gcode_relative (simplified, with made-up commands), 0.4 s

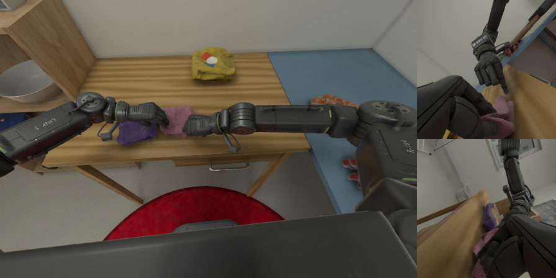R 437 23 809, 41 30 -86, -7 95 30, 0, tips 18 37 68, 15 40 104, 5 37 63, -9 33 55, -19 32 51. L 467 109 828, 8 -53 -85, 5 85 -52, 6, tips 10 -25 104, 18 -43 106, 3 -43 108, -11 -40 103, -24 -40 92. Base. Head -6 57. Camera 123 -7 1264, 54 -5 -84, -10 -100 0

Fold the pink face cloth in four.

T1 G91 G1 X2.0 Y16.9 Z-1.6 A-0.1 B-0.4 C-0.5 S0.0
T2 G91 G1 X0.0 Y0.0 Z0.0 A0.0 B0.0 C0.0 S0.0
